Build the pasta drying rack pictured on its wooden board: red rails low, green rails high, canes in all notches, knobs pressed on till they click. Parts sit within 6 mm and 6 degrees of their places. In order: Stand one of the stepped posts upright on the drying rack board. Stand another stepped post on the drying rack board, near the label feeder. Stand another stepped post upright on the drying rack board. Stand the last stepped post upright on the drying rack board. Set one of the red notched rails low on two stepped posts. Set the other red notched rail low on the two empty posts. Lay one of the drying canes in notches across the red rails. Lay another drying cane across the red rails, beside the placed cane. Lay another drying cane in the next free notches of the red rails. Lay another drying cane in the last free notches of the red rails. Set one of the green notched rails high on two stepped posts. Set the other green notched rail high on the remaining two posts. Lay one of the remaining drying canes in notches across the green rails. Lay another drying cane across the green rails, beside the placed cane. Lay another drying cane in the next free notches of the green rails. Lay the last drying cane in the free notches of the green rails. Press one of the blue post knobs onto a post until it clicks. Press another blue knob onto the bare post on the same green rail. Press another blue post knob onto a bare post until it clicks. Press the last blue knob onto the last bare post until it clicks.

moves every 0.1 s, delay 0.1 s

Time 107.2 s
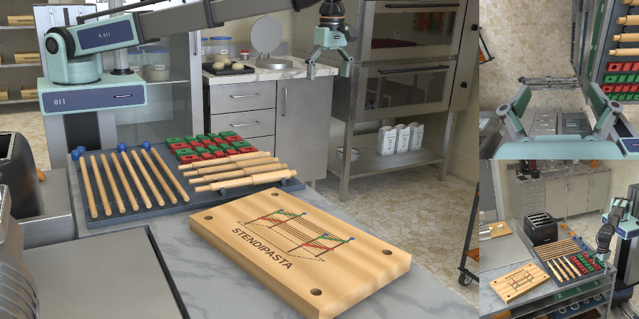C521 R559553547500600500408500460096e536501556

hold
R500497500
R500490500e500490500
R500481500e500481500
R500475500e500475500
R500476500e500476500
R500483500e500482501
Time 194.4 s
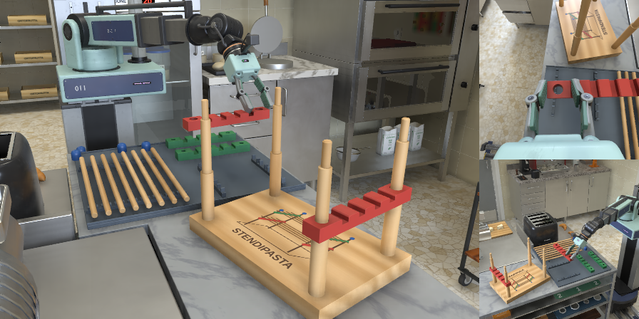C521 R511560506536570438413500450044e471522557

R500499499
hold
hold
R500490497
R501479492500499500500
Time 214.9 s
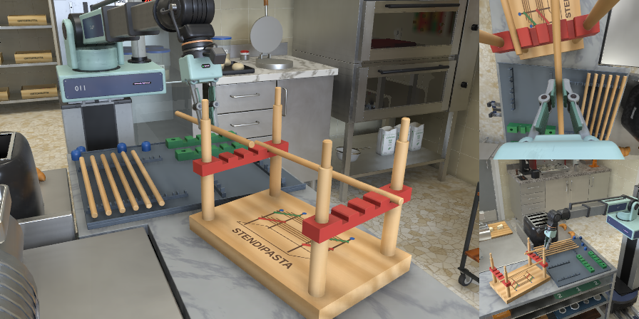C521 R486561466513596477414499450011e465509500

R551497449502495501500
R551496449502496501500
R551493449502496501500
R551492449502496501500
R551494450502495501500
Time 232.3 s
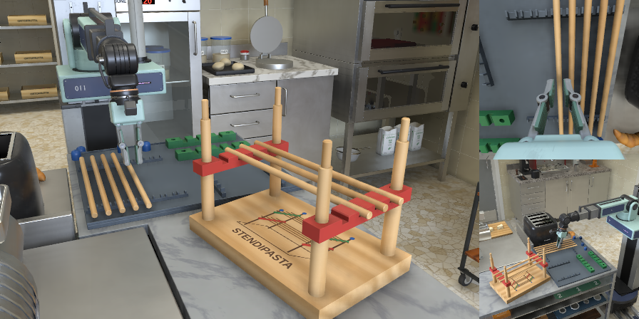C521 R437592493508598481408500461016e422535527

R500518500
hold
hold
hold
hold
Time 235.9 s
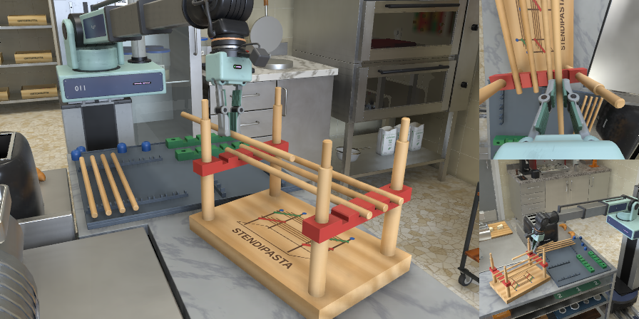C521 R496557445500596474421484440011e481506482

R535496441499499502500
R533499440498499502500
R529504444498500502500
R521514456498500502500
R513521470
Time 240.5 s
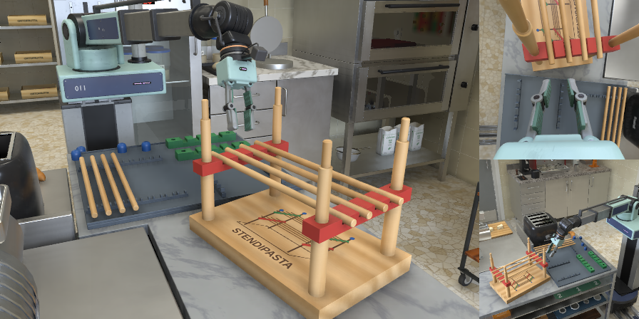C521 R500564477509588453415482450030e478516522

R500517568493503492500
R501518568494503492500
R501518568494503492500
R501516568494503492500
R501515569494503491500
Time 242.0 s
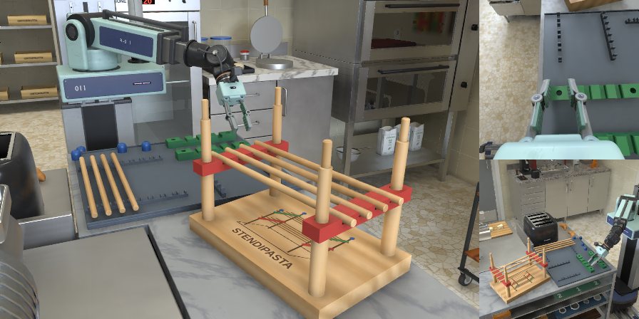C521 R500587547527570434408499461030e463544596

hold
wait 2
R500512500500500499519
R500524500
R500530500
R500527500
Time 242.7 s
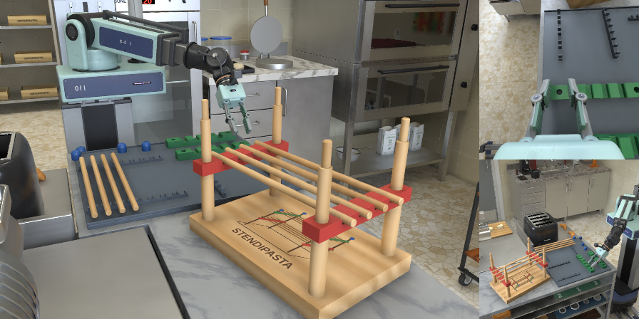C521 R501590547528570434408500461036e463546596

R500516500
R500508500
hold
hold
hold
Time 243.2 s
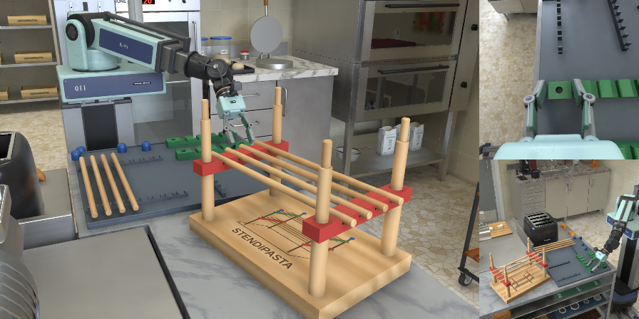C521 R501597547528569434408500461049e463552596

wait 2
R500500500500500500460
R500500500500500500460
R500500500500500500460
hold
R500500500500500500490
R500500500500500500490
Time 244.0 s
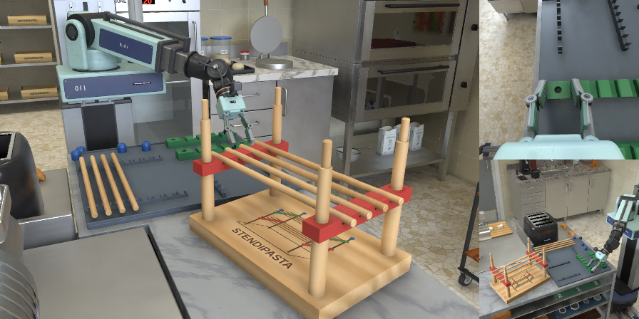C521 R501597547528569434408500461044e463552596

R500500500500500500490
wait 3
R500487500
R501473499
R503458494
R506450486499499500500
R510448477
R514448469499498501500
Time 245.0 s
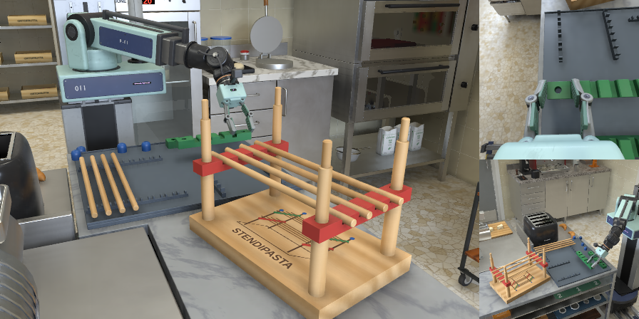C521 R501586546528570434408500461044e463543594

R517451463499498501500
R519454459499498501500
R518459459499498501500
R517464462499498501500
R512476473
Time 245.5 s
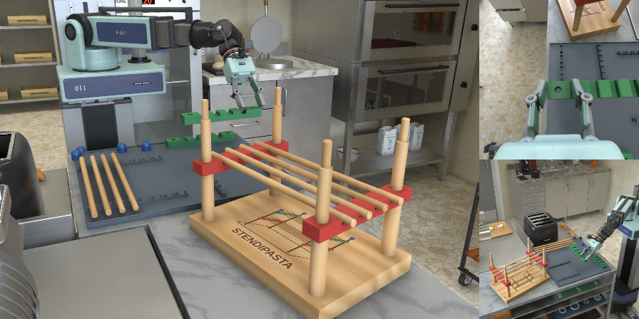C521 R508566531529570435409499459044e470527581

R507487486
hold
hold
hold
R501489498
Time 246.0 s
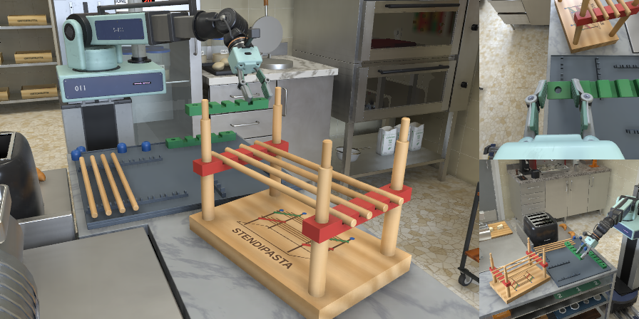C521 R511559524530569434410498457044e473522575

R503477493500499500500
R508464481
R514459467499498501500
R520460454499497501500
R525465446499497501500
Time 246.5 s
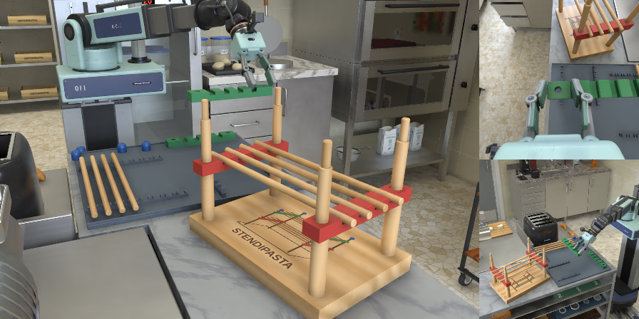C521 R514548517530569435410498456044e475514570

R526469441499497501500
R527473439499497501500
R527474438499497501500
R527475438500497501500
R526478440500497501500
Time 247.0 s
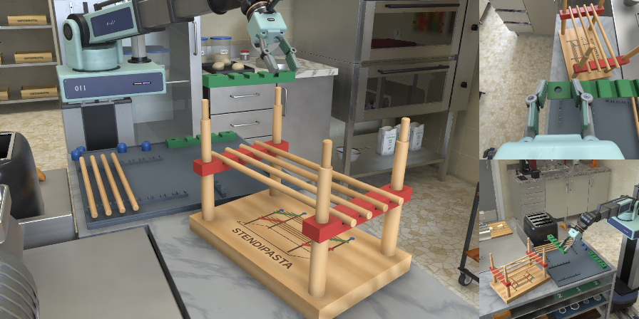C521 R525536493532570436412497452044e486502548

R525481442500497501500
R525485443499497500500
R525487443499497500500
R525491440500497499500
R526493437500496499500
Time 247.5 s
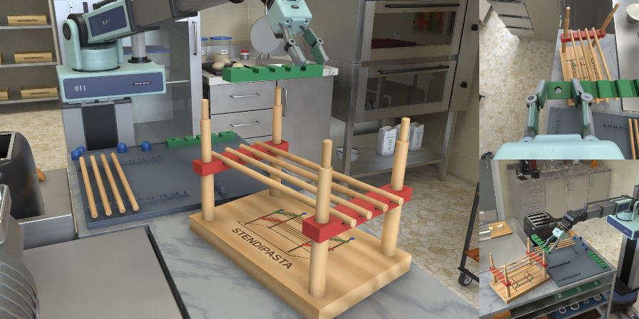C521 R535529469535570437415496448044e497495524

R527495435500496499500
R527496434500496499500
R527496434500497499500
R527495433501497499500
R528494434501497499500
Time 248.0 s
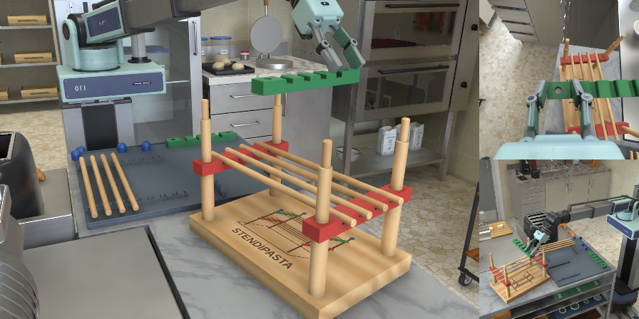C521 R546527442539570440417498444044e507492497

R527494433500497499500
R527497435500497499500
R526503438500497499500
R520512451
R514520466500498500500
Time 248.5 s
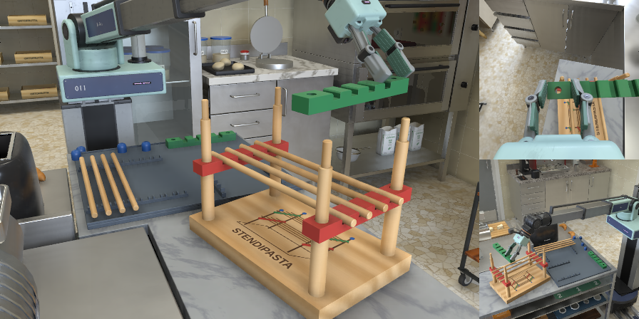C521 R558526415543570443420500440044e517491469

R507517483
hold
R500503498
hold
hold
R500500500
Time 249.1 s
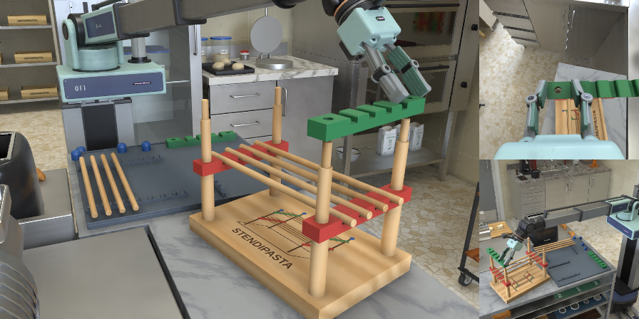C521 R560531408543570443421500439044e520496460

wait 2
R501507501499500499500
R501514501
R501520501
R501521501
R500522501
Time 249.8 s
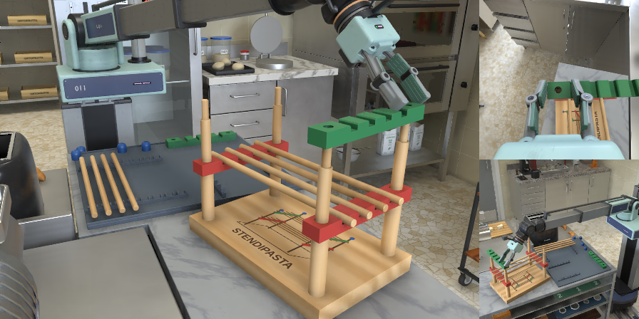C521 R561535408544569443421500439044e520499460

R500521500
R500515500
hold
hold
hold
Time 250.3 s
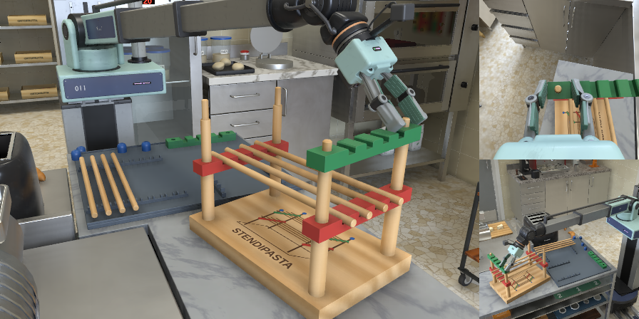C521 R561542408544569442421499439044e520506460

hold
hold
hold
R500501500501500499510
R500501500501500499505
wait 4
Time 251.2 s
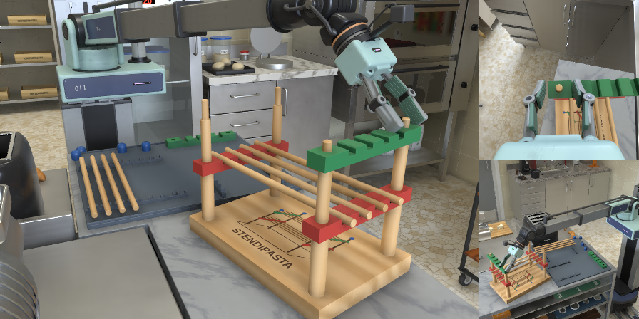C521 R561543409544569443421500439049e520506460

hold
hold
R494488510
R487478522500501500500
R481473539503503499500
R478477552506506498500
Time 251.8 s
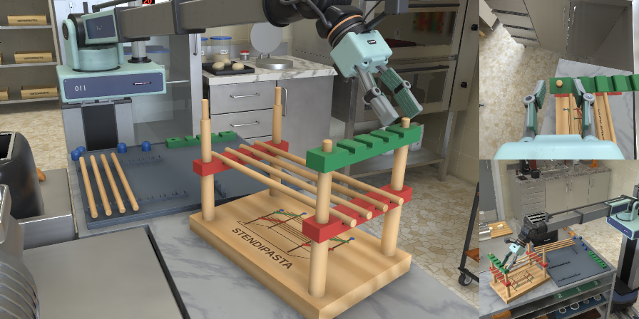C521 R558538412544569443420501439049e518503463

R478492560511510497500
R479505565514514496500
R480515566516517495500
R480521564517518495500
R479524563517518495500
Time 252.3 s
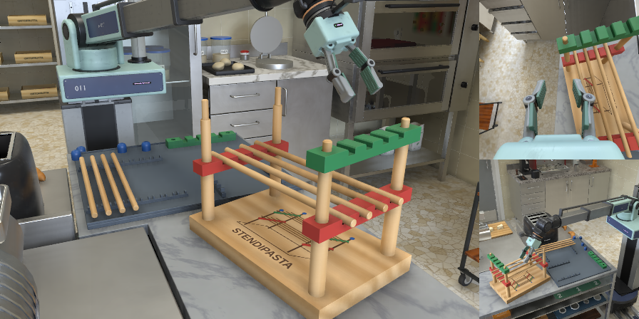C521 R549537437539576448412514455049e511498483

R476524562517518496500
R474523560516518496500
R472521558515518497500
R471519557514517497500
R469518555513517498500
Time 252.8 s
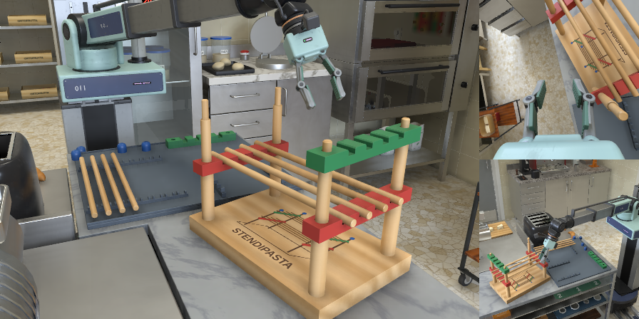C521 R539547463531585457405527484049e505502503

R466519556513517498500
R464520557513518498500
R461520559513519498500
R460520559513519499500
R460521558513519499500
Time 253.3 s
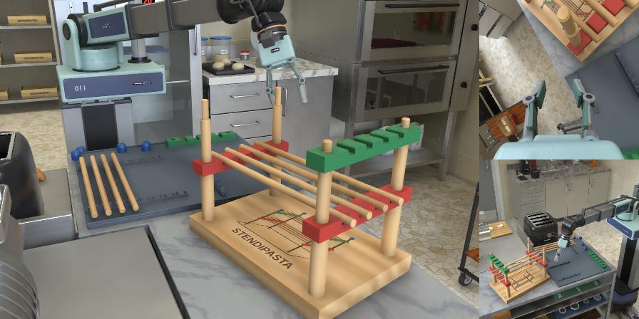C521 R525555486525591466406531514049e494506521

R460523558513519500500
R460524557512520500500
R459524558512520500500
R460523557511520501500
R459523558511520501500
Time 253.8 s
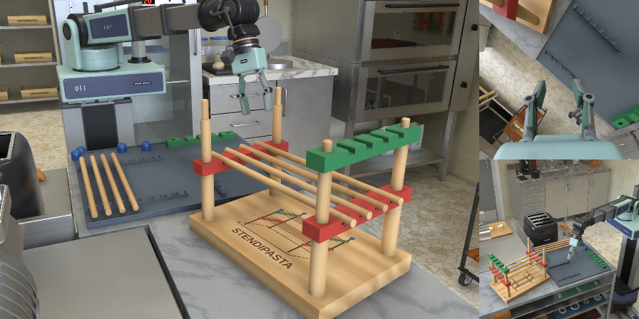C521 R508564510517596476414526545049e482512539

R460522558511520502500
R459521558511521502500
R459520558510521502500
R458519558510521503500
R459519558510521503500
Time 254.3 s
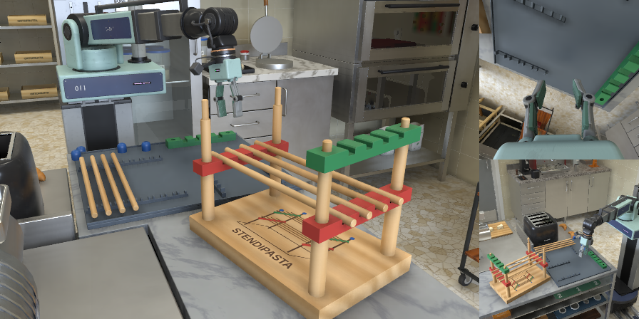C521 R491573534510599487431516571049e468519557

R459520558510521504500
R461524556509521504500
R463528553508519505500
R471532541506515504500
R480532528504510503500
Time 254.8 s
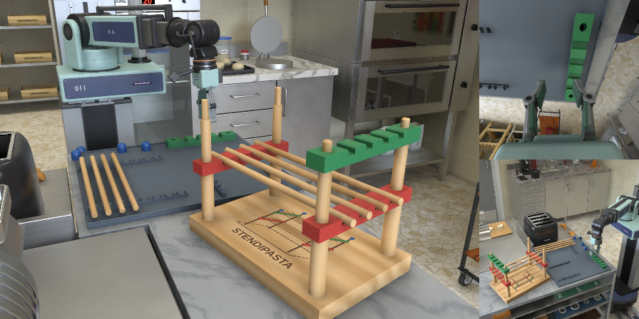C521 R475583558502600498455503589049e455526573

R489524515
hold
hold
hold
hold
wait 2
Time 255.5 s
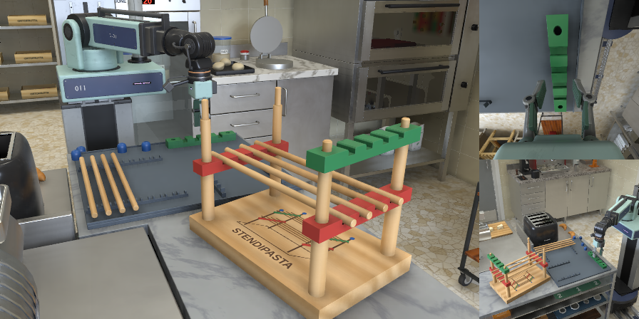C521 R471590563500600500460500592049e451533579

R500512500500501500490
R499524500
R499530500
R500526500500501500500
R500516500
R500508500
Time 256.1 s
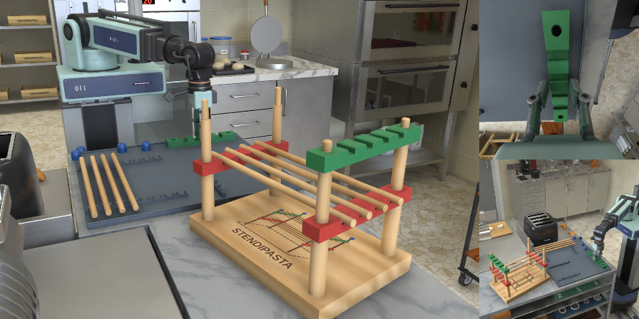C521 R471598563500600500461500592039e451539579

hold
hold
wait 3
R500500500500500500461
hold
hold
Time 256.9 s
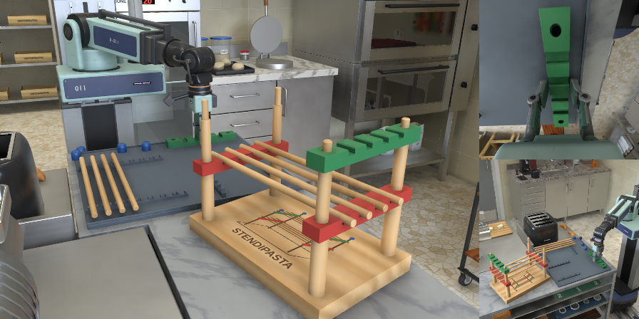C521 R471600563500600500462500592039e451541579

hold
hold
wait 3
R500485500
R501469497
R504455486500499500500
